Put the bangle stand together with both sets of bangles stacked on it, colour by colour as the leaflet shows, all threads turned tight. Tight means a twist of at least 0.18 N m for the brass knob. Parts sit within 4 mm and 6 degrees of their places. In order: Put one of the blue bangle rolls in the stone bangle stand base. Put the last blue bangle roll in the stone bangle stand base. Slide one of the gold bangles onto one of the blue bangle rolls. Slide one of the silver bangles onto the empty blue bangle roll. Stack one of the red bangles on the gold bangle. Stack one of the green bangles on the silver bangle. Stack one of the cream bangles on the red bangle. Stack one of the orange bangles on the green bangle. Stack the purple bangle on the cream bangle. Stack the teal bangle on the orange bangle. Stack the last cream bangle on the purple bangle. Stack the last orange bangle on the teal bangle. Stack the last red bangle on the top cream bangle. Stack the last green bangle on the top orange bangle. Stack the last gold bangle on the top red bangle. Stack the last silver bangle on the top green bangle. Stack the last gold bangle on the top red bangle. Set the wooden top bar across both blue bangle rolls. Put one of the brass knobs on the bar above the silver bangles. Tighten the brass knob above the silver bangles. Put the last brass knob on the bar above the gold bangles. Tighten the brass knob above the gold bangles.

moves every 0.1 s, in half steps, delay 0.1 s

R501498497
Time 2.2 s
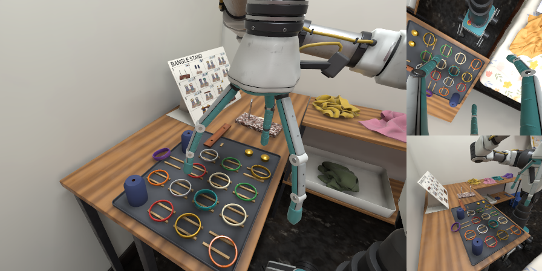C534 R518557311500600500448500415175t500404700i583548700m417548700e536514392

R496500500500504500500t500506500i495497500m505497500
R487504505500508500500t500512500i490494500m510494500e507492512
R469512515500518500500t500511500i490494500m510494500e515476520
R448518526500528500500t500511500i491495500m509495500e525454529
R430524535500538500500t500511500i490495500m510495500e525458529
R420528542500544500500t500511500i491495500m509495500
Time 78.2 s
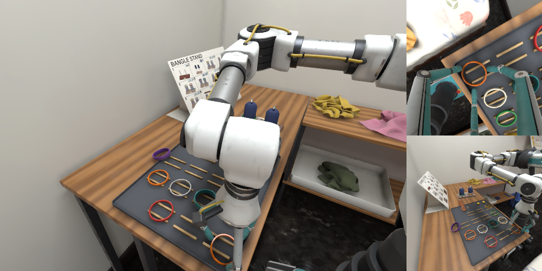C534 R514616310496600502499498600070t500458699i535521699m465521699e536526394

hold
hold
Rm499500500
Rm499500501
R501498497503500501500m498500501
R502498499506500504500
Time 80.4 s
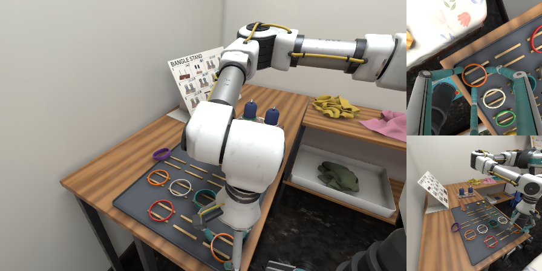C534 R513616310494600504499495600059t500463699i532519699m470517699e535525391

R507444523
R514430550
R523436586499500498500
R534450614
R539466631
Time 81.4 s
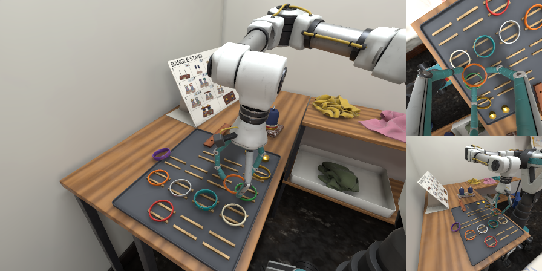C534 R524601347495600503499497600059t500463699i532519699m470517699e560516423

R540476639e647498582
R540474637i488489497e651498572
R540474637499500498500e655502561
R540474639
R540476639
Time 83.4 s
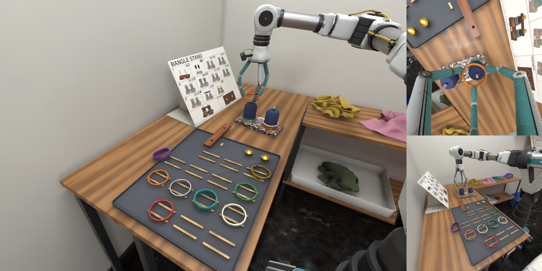C534 R554586454500600500498500600059t500463699i532519699m471517699e642521443

hold
hold
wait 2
Rt500511498i487489497m507496499
hold
hold
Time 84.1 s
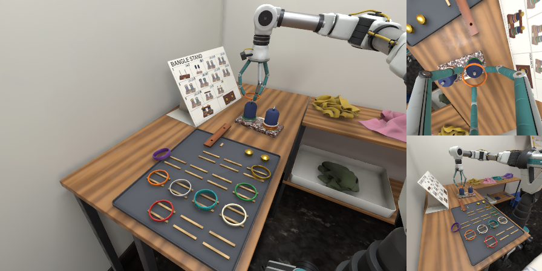C534 R554586456500600500498500600059t500463699i532519699m470517699e642521443

hold
hold
R500496496
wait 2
R499510498499500498500e498496501
R500528500498500494500
R501558502497502493500
R501584502497500493500
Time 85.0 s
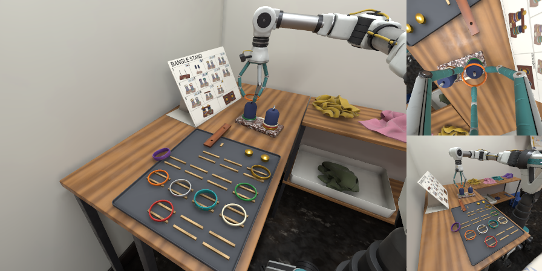C534 R554588456502600500498500600059t500463699i532519699m470517699e641520443

R502600499
R502602499
R501582497
R501558497t500508499i490491497m505497499
R501530497500502500500t500503500i497497500m502499500
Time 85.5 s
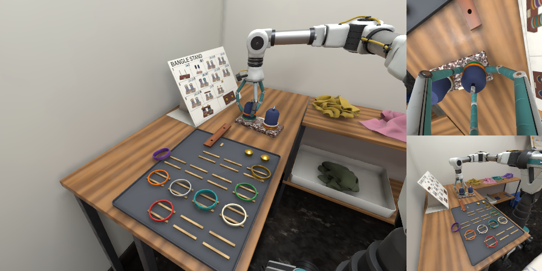C534 R554607456505600498498502600060t500463699i532519699m470517699e639524443

Rt500499500i501500500m499500500
Rt500499500i501501500m499501500
R500498496503502501500t500498500i501501500m498501500
Rt500498500i502501500m498501500
Rt500496500i504502500m495503500
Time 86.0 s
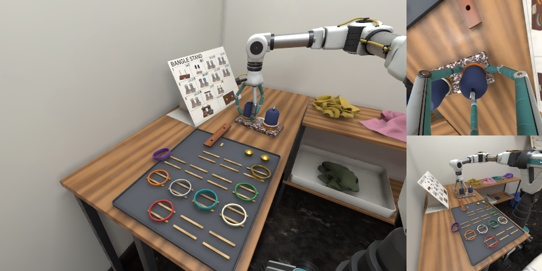C534 R554610456505600499500501600064t500460699i534520699m468518699e639525443

R501496497500500500500t500497500i503501500m495503500
hold
hold
Rm499501500
R501490497
R501476497
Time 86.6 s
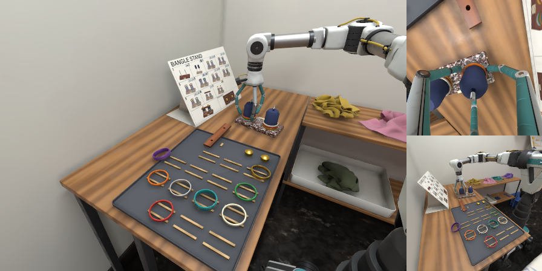C534 R554609456504600499500501600072t500457699i537521699m463521699e639525443

R501448497
R501416497
R495392493e496472500
R486380486500502500500
R462396470499508498500
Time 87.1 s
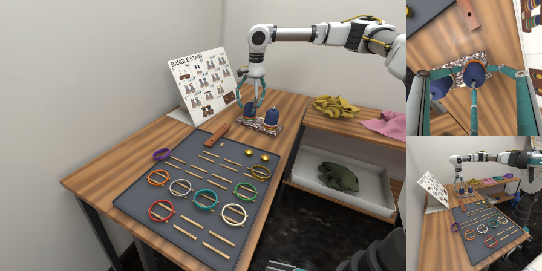C534 R554599456504600499500501600073t500457699i537521699m463521699e639523443

R433430452500516494500
R406466435499522492500
R389490425501524491500
R384502418501524491500e370486500
R380506415501524493500e367486492
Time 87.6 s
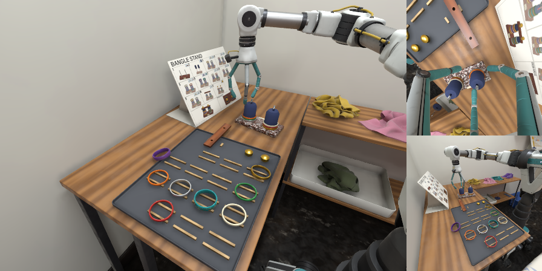C534 R541586448508600498510502600073t500457699i537521699m463521699e625518445

R380510415500524494500e368490485
R379510416500524494500
R380512415500526494500
R380512415500526494500
R380512415500526496500
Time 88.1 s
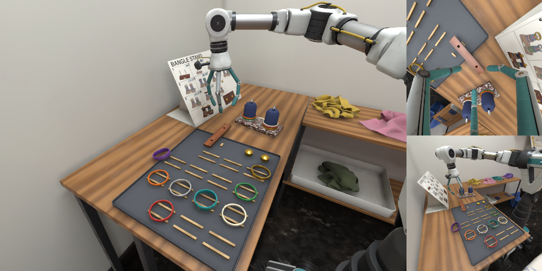C534 R518588431513599496527501596073t500457699i537521699m463521699e597515441

R380512415500524496500
R381512417502524495500
R380512415501526493500
R380512415500526494500
R380512415500526494500
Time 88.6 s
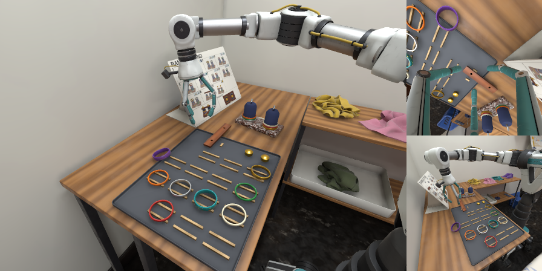C534 R494591415517598493543499590073t500457699i537521699m463521699e570517430

R381512417500524496500
R381512417502524495500
R390524422502524495500
R404542431500520496500
R431556448501516497500
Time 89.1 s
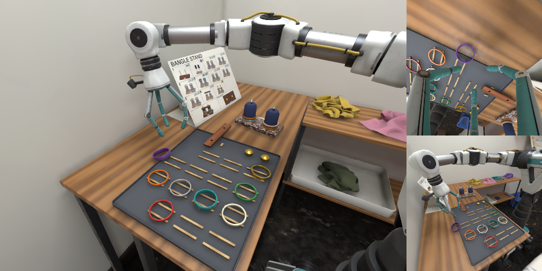C534 R470594399521597489558496581073t500457699i537521699m463521699e544522407

R462556470
R484544487
hold
hold
hold
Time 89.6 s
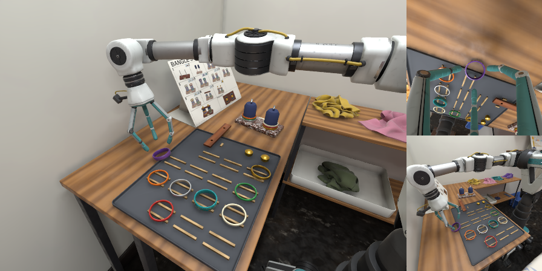C534 R460604392522597488564495577073t500457699i537521699m463521699e534529391

hold
hold
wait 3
R505498496
R507498495
hold
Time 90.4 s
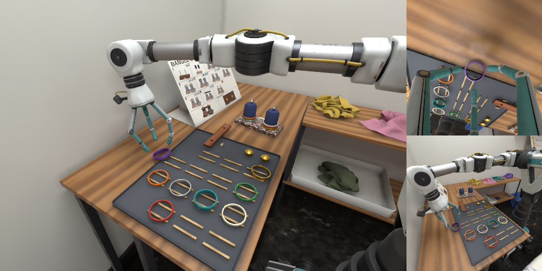C534 R460604392521597488564495577073t500457699i537521699m463521699e534529391

hold
hold
hold
R507506497498500501500
R509516496
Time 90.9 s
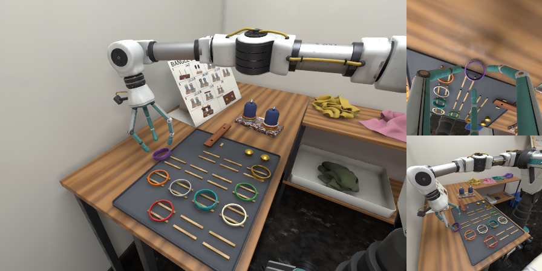C534 R460604392521597488564495577073t500457699i537521699m463521699e535529392

R515536494496502502500
R516550491
R516550491
R512540493t500502500i498499500m502499500
R508524494t500508500i493496500m507496500
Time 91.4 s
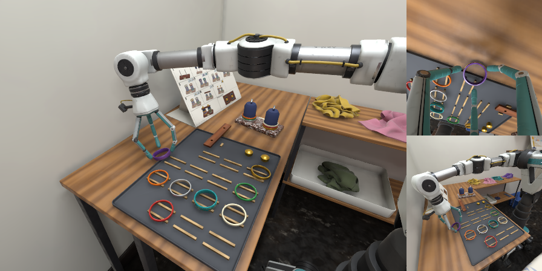C534 R463612391521597486564497577073t500457699i537521699m463521699e537532396

R507514495t500512500i490494500m510494500
Rt500502500i496498500m504498500
Rt500505499i491495498m508495498
Rt500509498i486492497m513492497
Rt500510498
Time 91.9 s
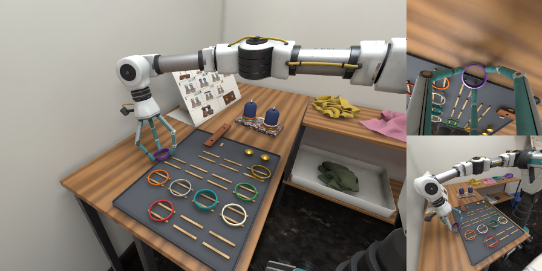C534 R463615391520597486564497577060t500464699i532518699m468518699e538534397

hold
Ri486493497
R503492497
R503480497
R513458501501500502500
R532432509
R561424522502500504500e562446591
R593434535502500506500
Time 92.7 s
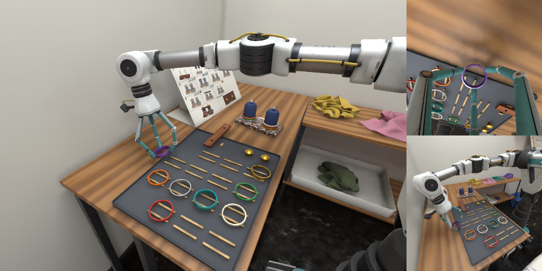C534 R465610391520597487564497577060t500464699i532518699m468518699e540531401

R616452545504500505500
R629466550504500505500i487492497m514494497
R632470551504500505500
R632470551502500506500
R632470551502500506500
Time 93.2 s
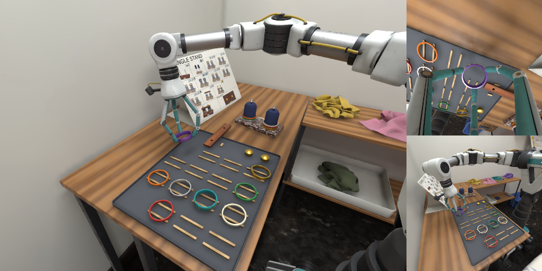C534 R485600401516598490564498577060t500464699i532518699m469518699e562522425

R632470551502500506500
R634472551504500505500
R632472551504500505500
R632472551504500505500
R632472551504500505500
